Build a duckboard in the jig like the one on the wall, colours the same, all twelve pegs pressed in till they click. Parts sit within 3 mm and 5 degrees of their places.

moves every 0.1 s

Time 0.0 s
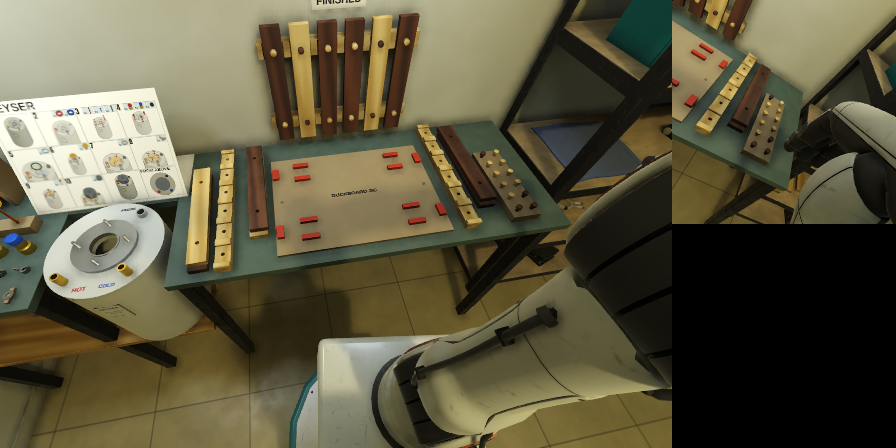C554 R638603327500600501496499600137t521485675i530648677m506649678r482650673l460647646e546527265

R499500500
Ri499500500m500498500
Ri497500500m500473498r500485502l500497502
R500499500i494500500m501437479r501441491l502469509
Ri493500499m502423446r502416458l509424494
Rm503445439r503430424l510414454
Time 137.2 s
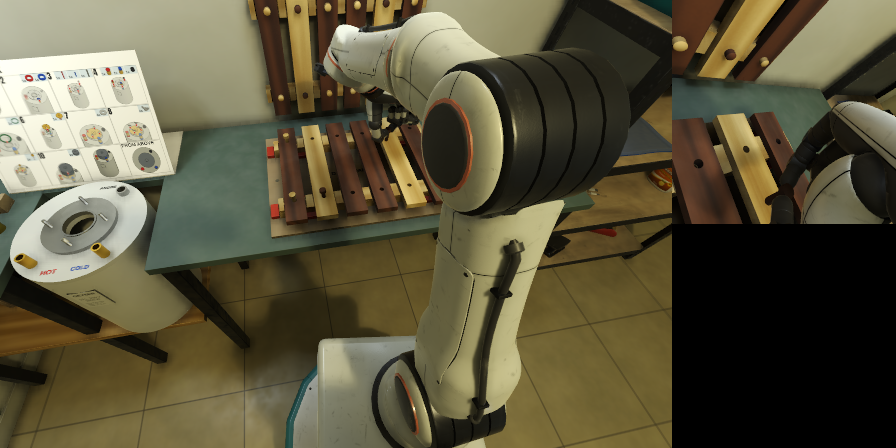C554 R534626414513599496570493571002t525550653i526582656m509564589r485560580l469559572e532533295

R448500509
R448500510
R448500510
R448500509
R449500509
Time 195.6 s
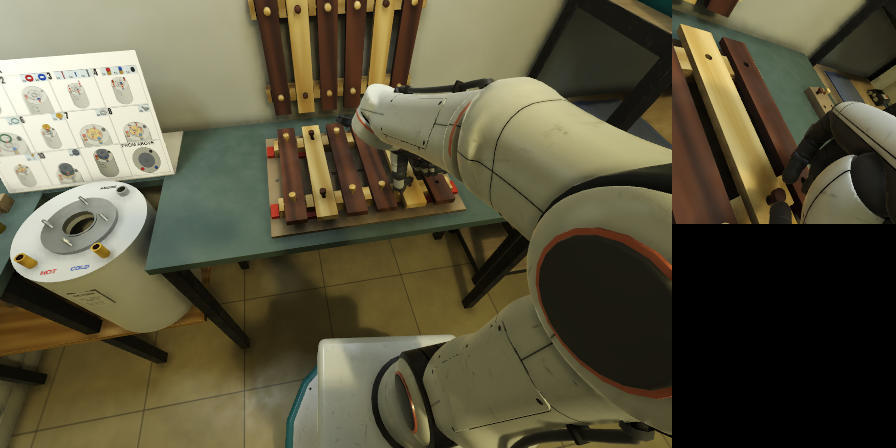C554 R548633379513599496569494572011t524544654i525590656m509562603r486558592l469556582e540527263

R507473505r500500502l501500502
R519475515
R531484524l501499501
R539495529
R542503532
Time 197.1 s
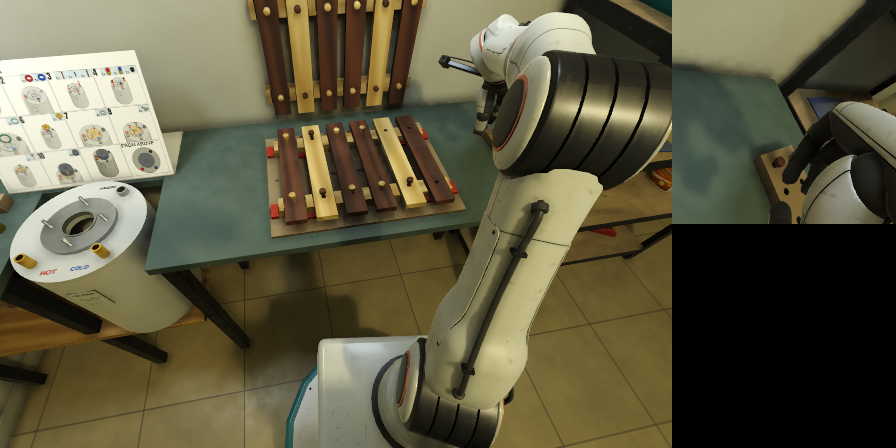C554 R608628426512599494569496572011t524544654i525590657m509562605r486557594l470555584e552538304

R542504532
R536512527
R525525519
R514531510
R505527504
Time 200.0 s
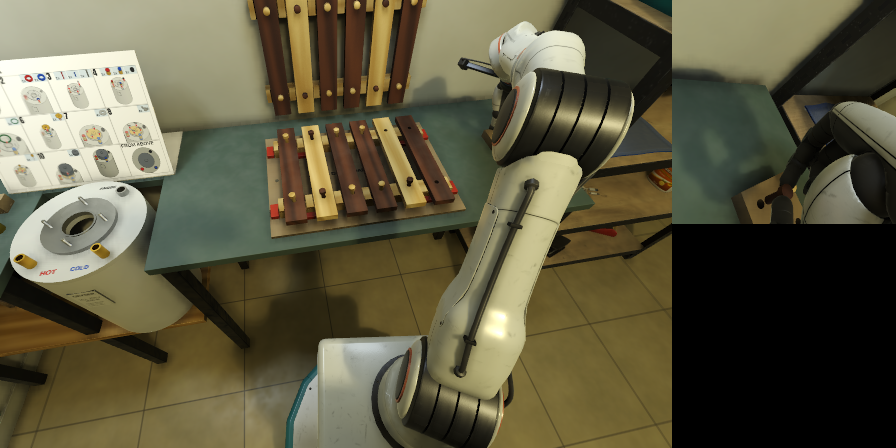C554 R621634437513599496569494572001t524550654i526582656m509562597r486557587l470557578e560548317

R489469499m500500496r499501496l500501497
R473478498m500500496r499501496l500501497
R457491497m500500496r499501496l500501497
R448498497
R449499497m500501497r500502498l500501498
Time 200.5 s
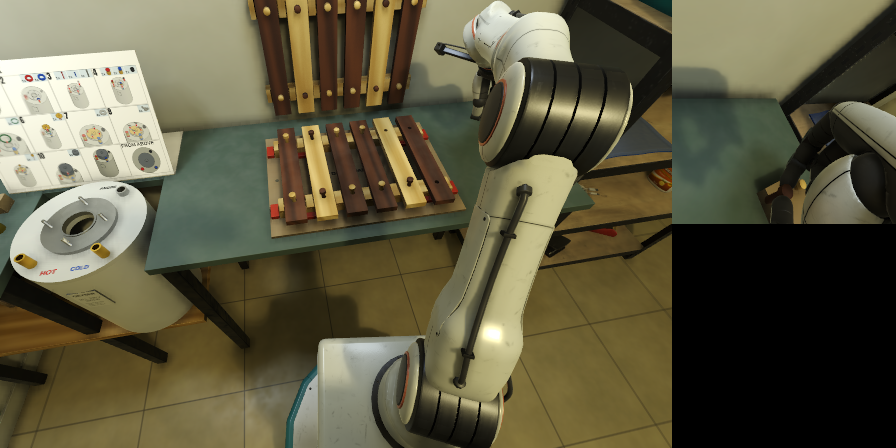C554 R602625436514599496569493572001t524550654i526582656m509562591r486559581l469558573e553543313

R449500496
R449500496
R449500497m500501500r500502499
R449500497
R449501496
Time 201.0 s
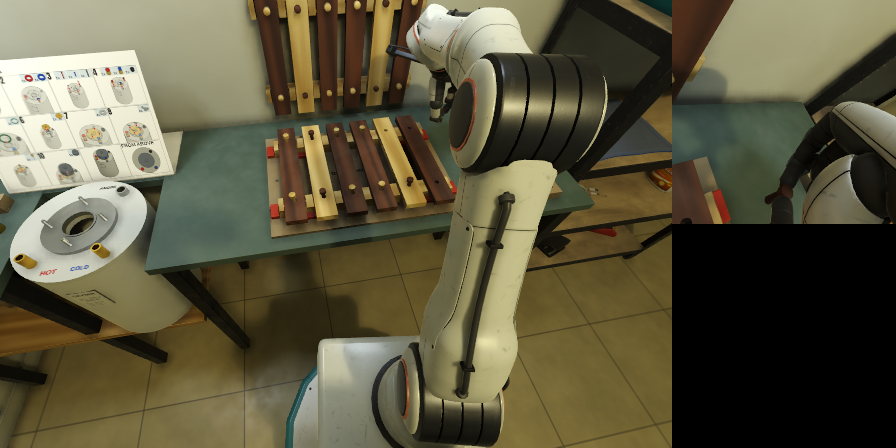C554 R577626435514599496569493572002t524550654i526582656m509564589r486561580l469559572e543540309

R449500496
R448500497
R450500497
R452500497
R457500497
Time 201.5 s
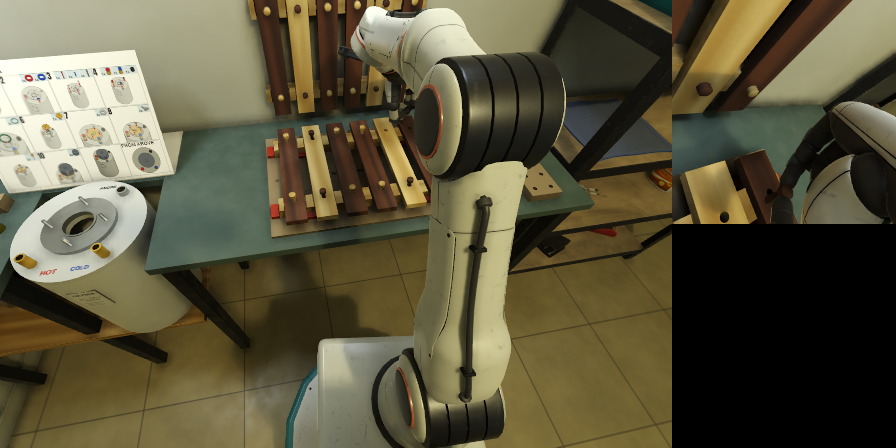C554 R550626433514599496569493572002t524550654i526582656m509564589r486561580l469559572e535540308

R466500498
R477500498
R489499499
R497499499
hold
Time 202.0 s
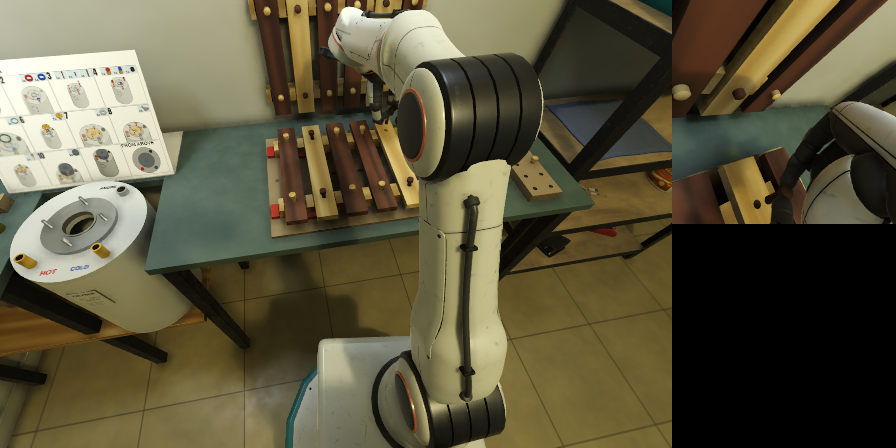C554 R538626432513599496569494572002t524550654i526582656m509564589r486561580l469559572e531540309

hold
hold
hold
R502499499
hold
hold
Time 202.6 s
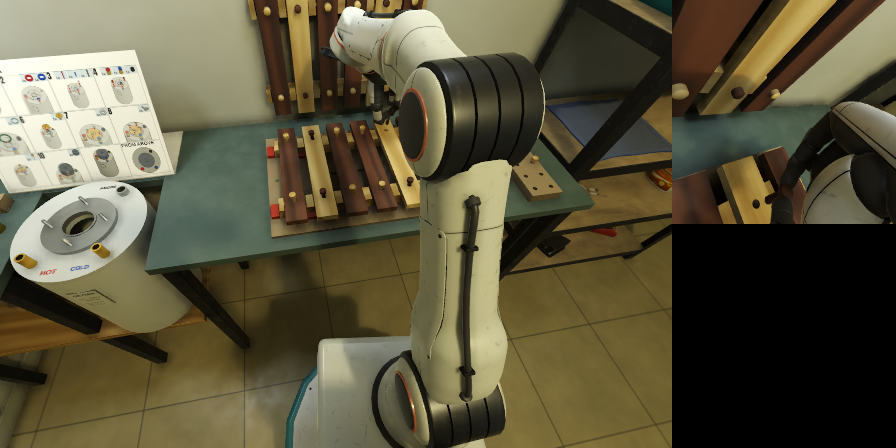C554 R539626432513599496569494572002t524550654i526582656m509564589r486561580l469559572e531540309

hold
R500507500
R499514500
R500513500
R502507500
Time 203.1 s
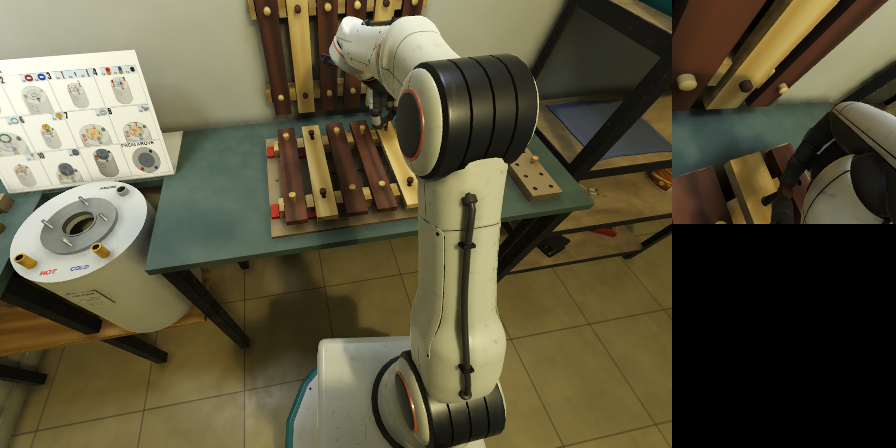C554 R539630433513599495569494572002t524550654i526582656m509564589r486561580l469559572e531541310

R503504499
R502505499
R500506499
R499507499
R499507499
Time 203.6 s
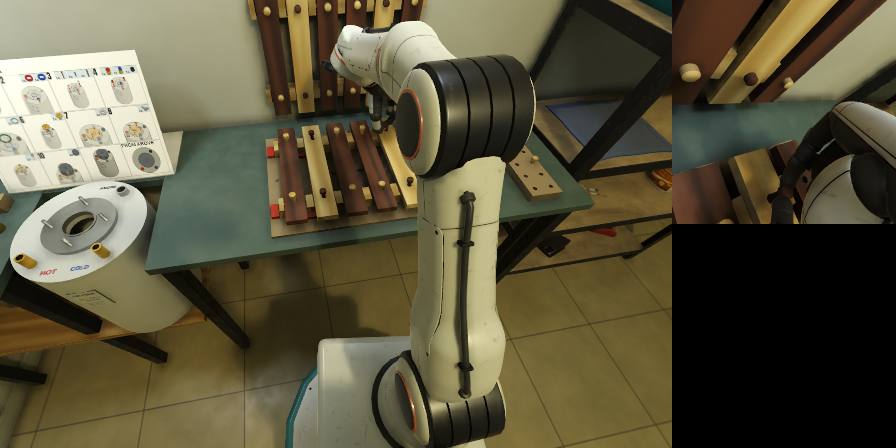C554 R539634433513599496569494572002t524550654i526582656m509564589r486561580l469559572e531542311

R500507499
R501506499
R501505499
hold
hold
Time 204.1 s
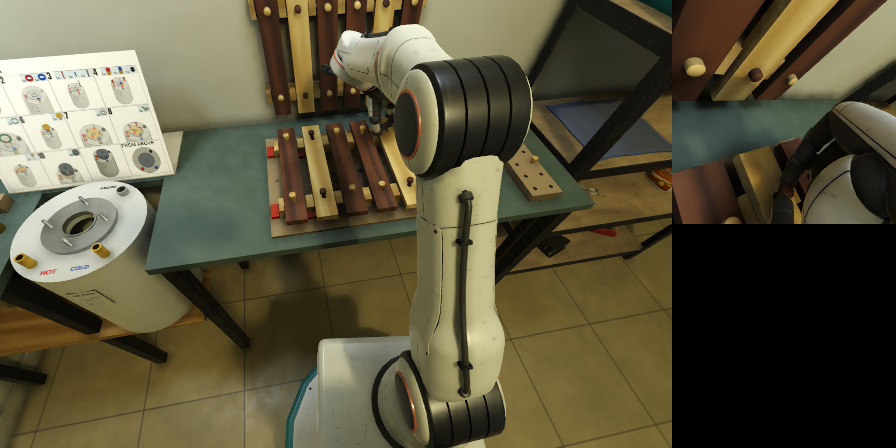C554 R539636433513599496569494572002t524550653i526582656m509564589r486561580l469559572e531542312

Rt502506498i501495499
Rt500502499i500498499
Rt500499500i500500499
Rt500499500i500501499
Rt500498500i500502500
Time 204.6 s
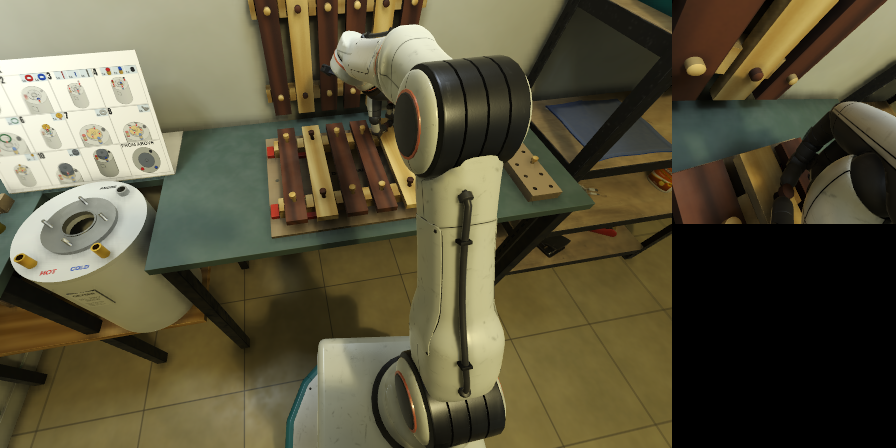C554 R539636433513599496569494572003t524549653i526583655m509564589r486561580l469559572e531542312

Rt500498500i500502500
Rt500496500i499504500
hold
Rt500498501i499504501m500498507r500497504l501498505
Rm500499508r500498504l500498504
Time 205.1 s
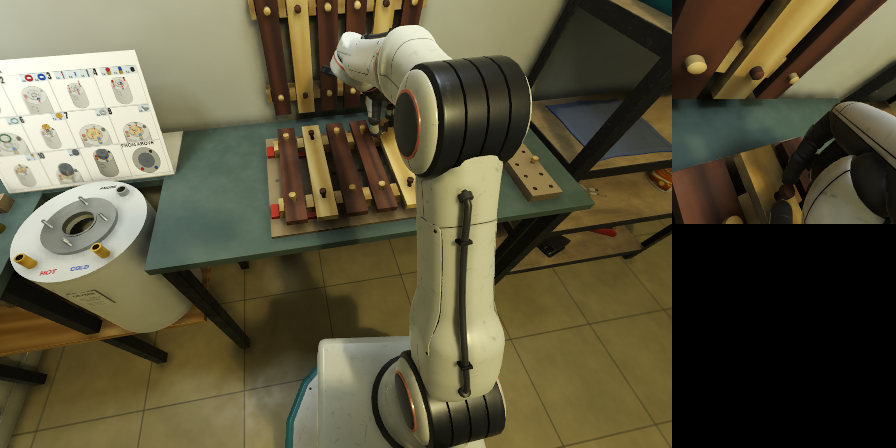C554 R539637433513599496569494572010t524545653i525588656m509563591r486561581l469558573e531542312

R501498499m499500508r500497509l501498508
R501493499m499500508r500499506l501499505
R500487499t501499500m500500503
R500479499m500500503r500500503l500500502
R503474499m500500503r500500503l500500502
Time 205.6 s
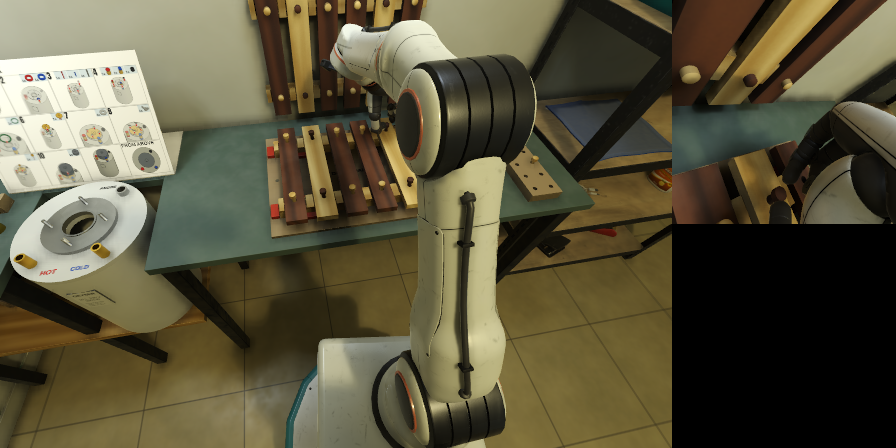C554 R539632433513599496569494572011t524544654i525590657m509562601r486558589l470556581e531541310

R516473495m500500503l500500502
R530477491m500500503r500500503l501500502
R542488488m500500502r500499502l501500502
R549498486
R551503485
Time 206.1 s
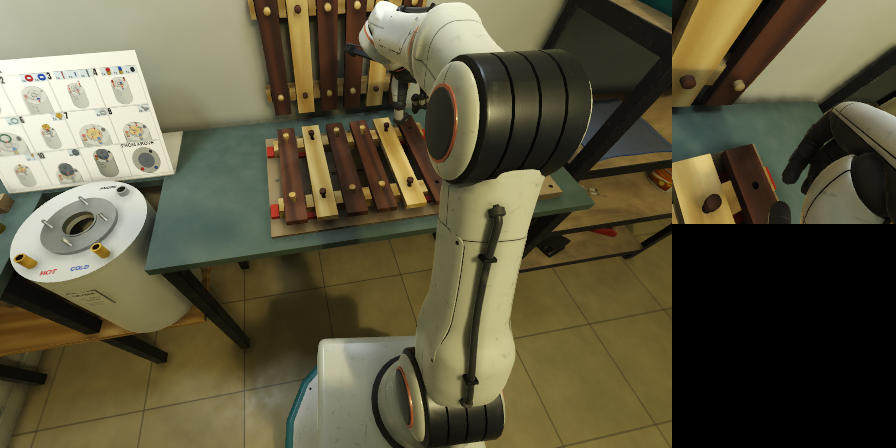C554 R555623429513599496569494572011t525544654i525590657m509562605r486557593l470556584e537537304

R552502484
R551503485
R551503485
R551503485
R551502485
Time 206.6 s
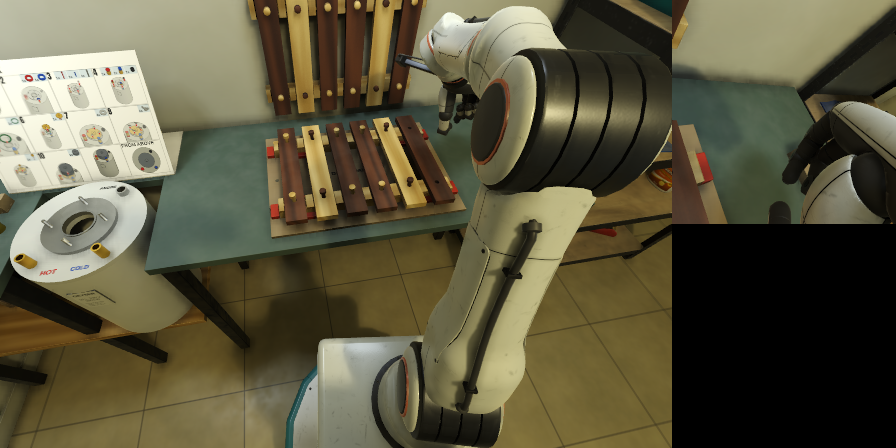C554 R583625421512599496569494572011t525543654i525590657m509562605r486557593l470556584e544534298

R550503485
R550503485
R550502485
R551502485
R550503485
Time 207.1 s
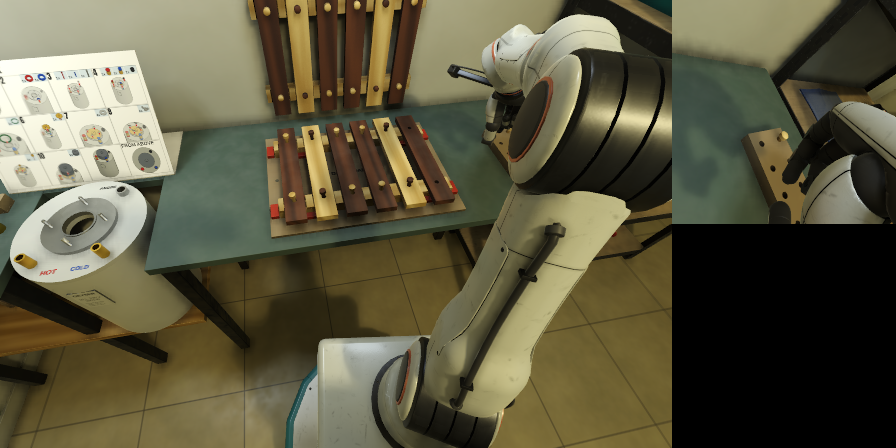C554 R611627414512599496569495572011t525543654i525590657m509562605r486557593l470556584e551534296

R550503485
R551503485
R548505486
R537517489
R523529492
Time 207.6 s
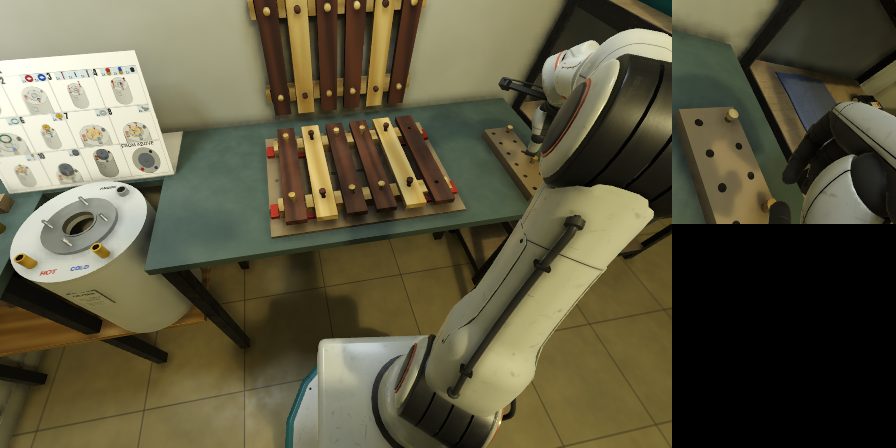C554 R636632407512599496569494572011t525543654i525590657m509562605r486557593l470556584e560536298

R509530496
R501521499
R498511499
R498503499500500500500
hold
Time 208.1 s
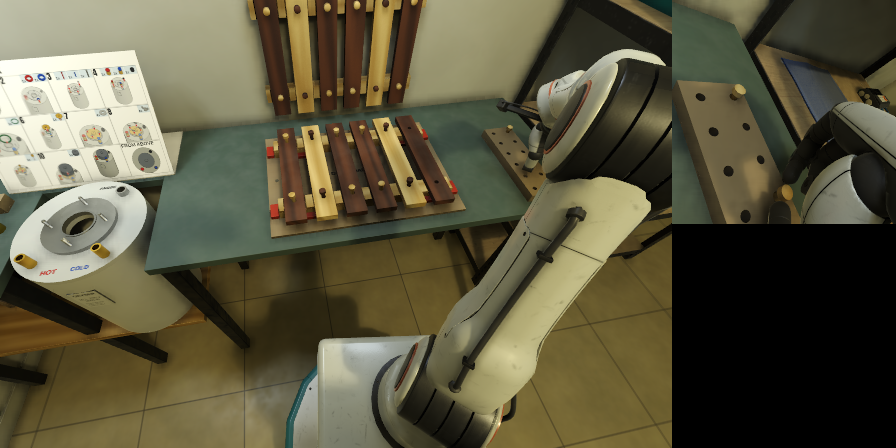C554 R639642406513599496569494572011t525543654i525590657m509562605r486557593l470556584e562538300

hold
R500499499
hold
Rt500505500i501495500
R499500499
Ri501495500
Rt499502501i500495500
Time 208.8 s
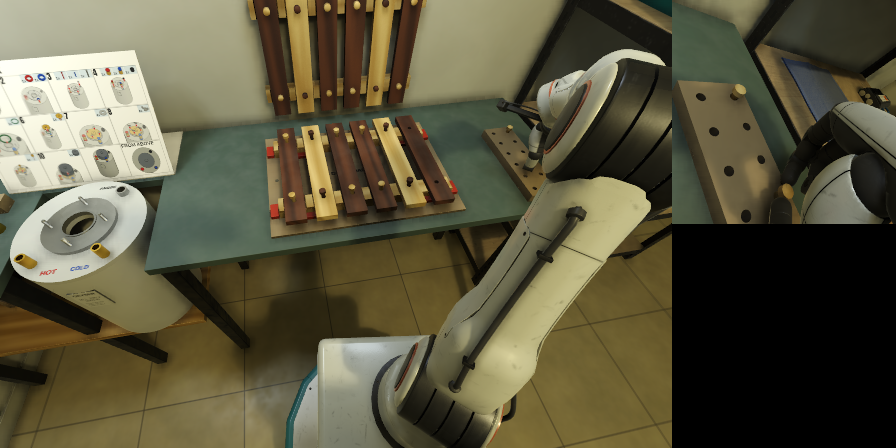C554 R639642406513599496569494572004t525548654i526585657m509562605r486557593l470556584e562538300

Rt499502500i500495500
Rt500498500i500498500
Rt501501498i501498498m500500499
Rt501505497i501495496m500500496r500500496l500500497
R499496499t501509496i501493496m500500495l501500496
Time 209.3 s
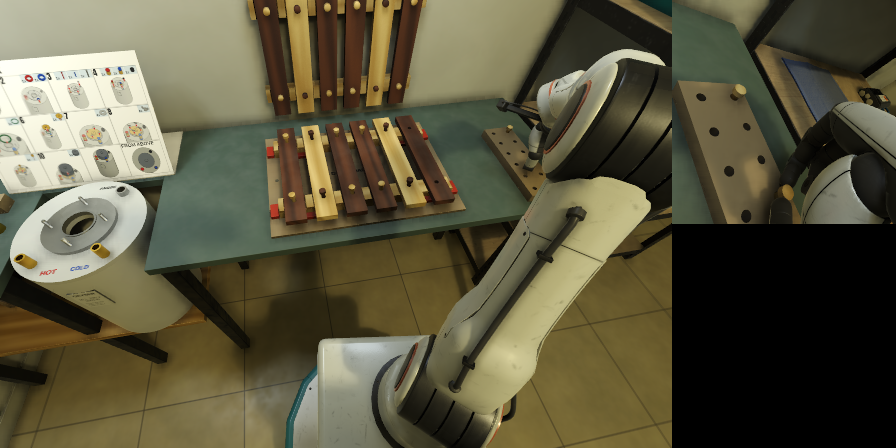C554 R639642406513599496569494572003t525548654i526582656m509562603r486557593l470556584e562538300

R499490499m500500495r500500496
R500482499i501493498m500500496r500500496l501501496
R500476499t501507498m500500496r500500496
R497471498i501492497m500500496r500501496l500501497
R493467497t501508497m500500496r499501496l500501497
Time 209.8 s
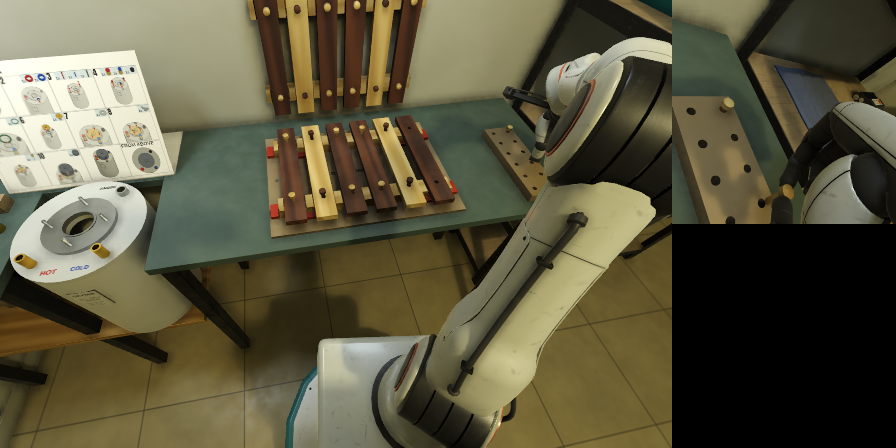C554 R638634406513599496569494572001t525549653i526581656m509562597r486557586l470557578e561536297

R481472493t501508497m500500496r499501496l500501497
R463485488m500500496r499501496l500501497
R450495484
R447499482m500501497r500502498l500501498
R447501482
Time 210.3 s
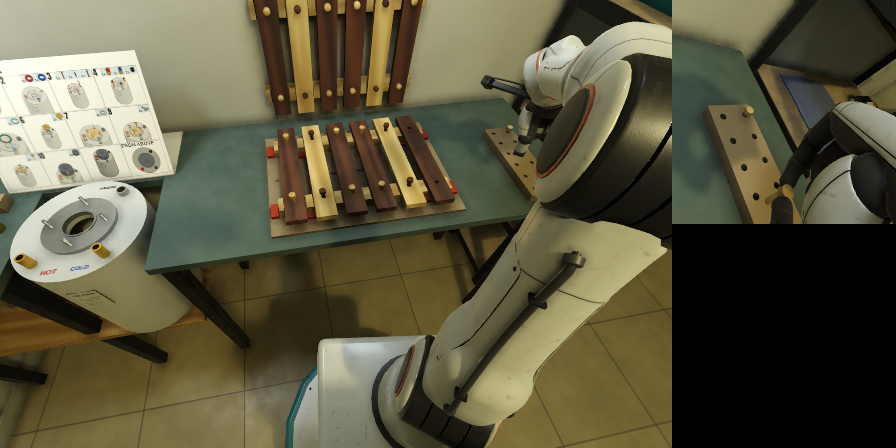C554 R619625400513599497569493572001t524549654i526581656m509562591r486558581l469559573e550530285

R448501482
R447501482m500501499r499502499
R447501482
R447501483499500501500
R447501483
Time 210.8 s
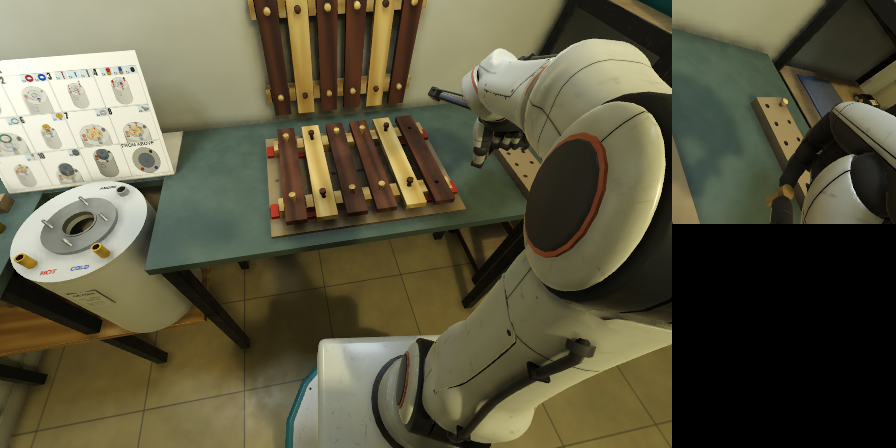C554 R591626390514599497569493572002t524549654i526581656m509564589r485561580l469559573e542527271

R449501483
R451502484499500501500
R459502487
R470501490
R482500494
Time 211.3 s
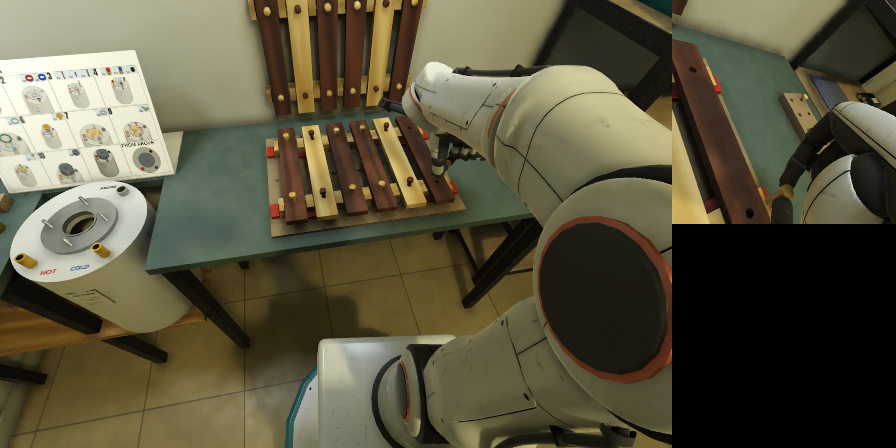C554 R568626383514599497569492571002t524549654i526581656m509564589r485561580l469559573e540527261

R493501497
R499501499
hold
hold
hold
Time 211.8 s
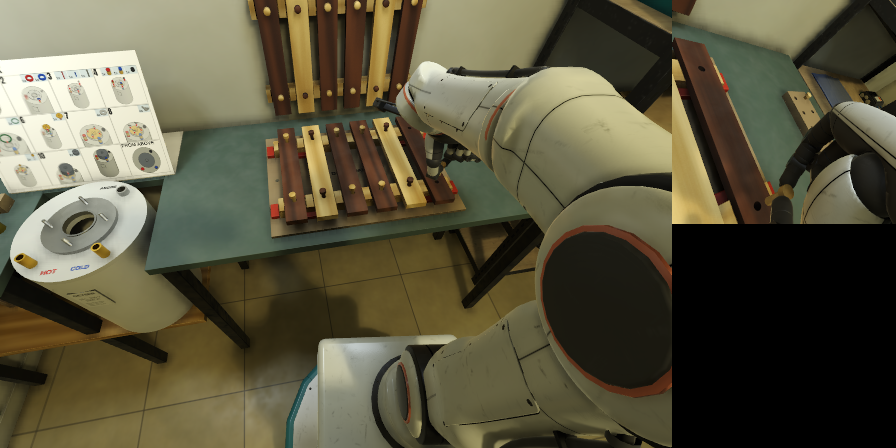C554 R566626382513599496569494572002t524549654i526581656m509564589r485561580l469559573e540527261

hold
R500500500
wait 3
R499507499
R499514499
R501513500
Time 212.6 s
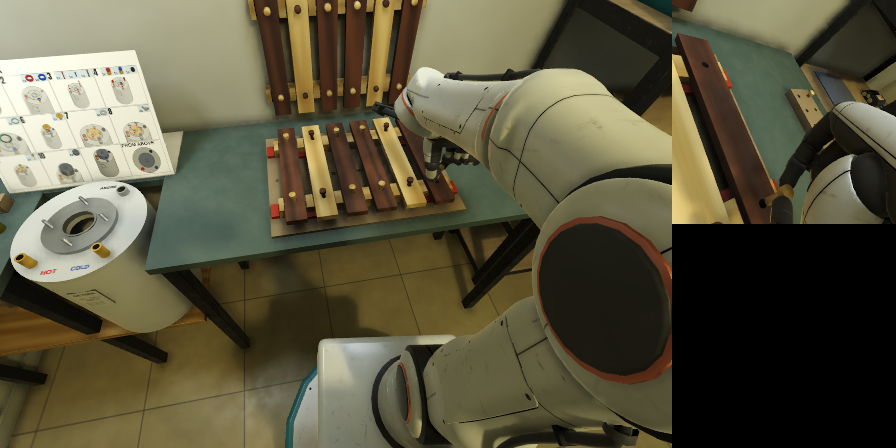C554 R566628382513599496570494572002t524549654i526581656m509564589r485561580l469559573e540527263

R503507500
R502505499
R501506499
R500506499
R499507499
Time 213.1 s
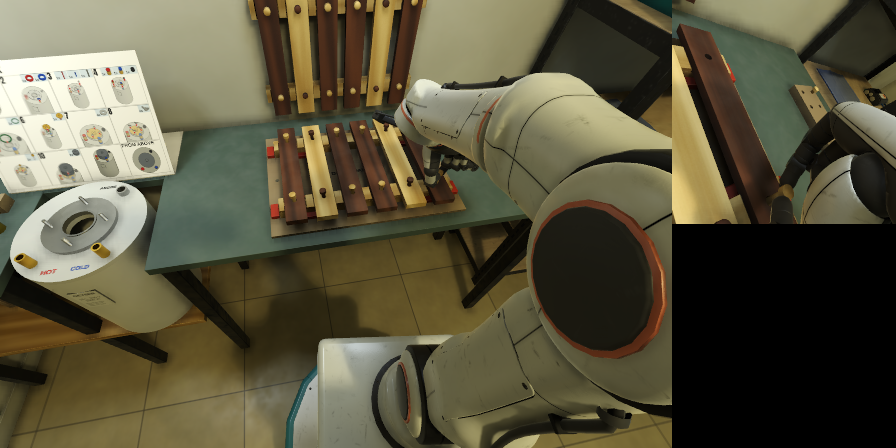C554 R566633382513599496570494572002t524549654i526581656m509564589r485561580l469559573e540527264

R499508499
R500508500
R500506499
hold
R500502499
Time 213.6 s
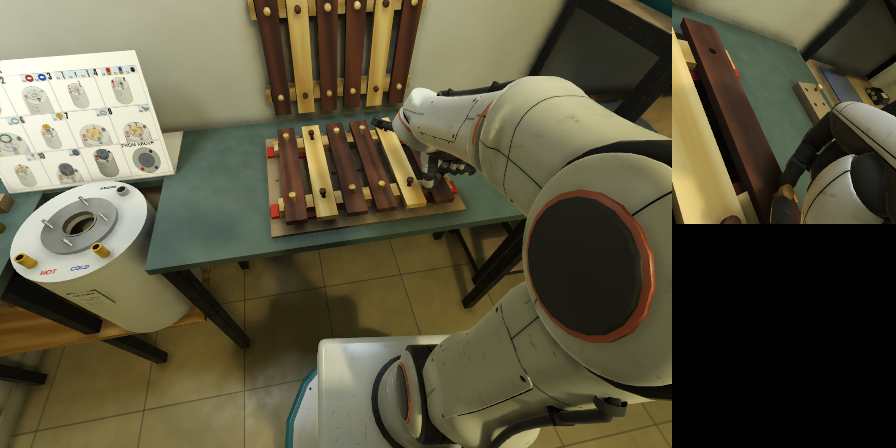C554 R566636382513599496569494572002t524549654i526581656m509564589r485561580l469559573e540527266

hold
Rt501506498i501494498
Rt500502499i500498499
Rt500499500i500501500
Rt500499500i500501500
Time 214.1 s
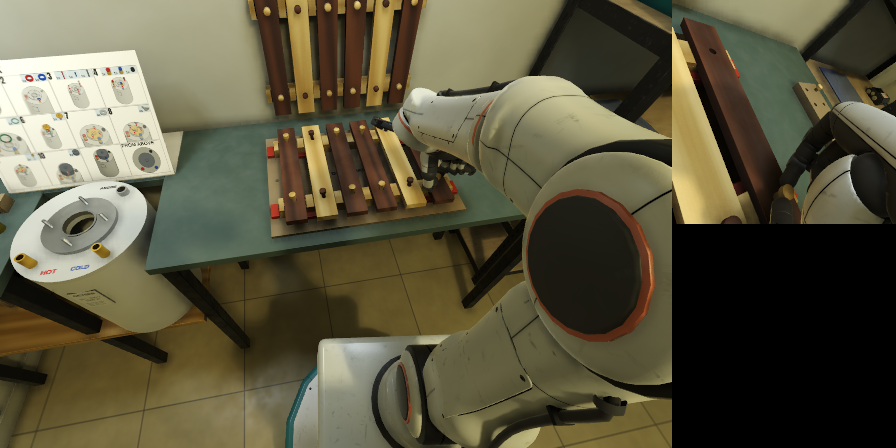C554 R566636382513599496569494572003t524548654i526582656m509564589r485561580l469559573e540527266

Rt500498500i500502500
Rt500498500i500502500
Rt500495500i499506500m500499503r500499502l500499502
Ri499506500m500499508r500498506l500500504
Rt500498500m500497511r500498505l500499505
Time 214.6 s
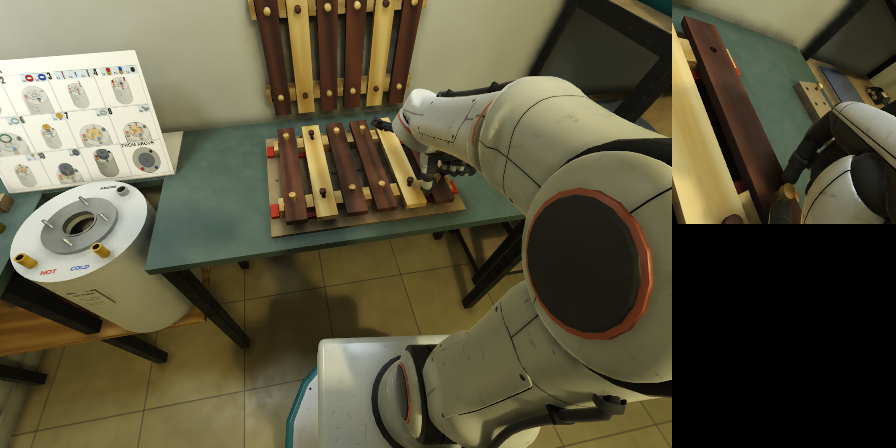C554 R566637382513599496570494572011t524543654i525589656m509563594r485559584l468559575e540527266

Rt500500501m500498510r500498509l501497508
R500498499m500500508
R500494499m500500503r500499507l501499503
R500488500m499501503r500500503l501500502
R501479500r500500502l501500502
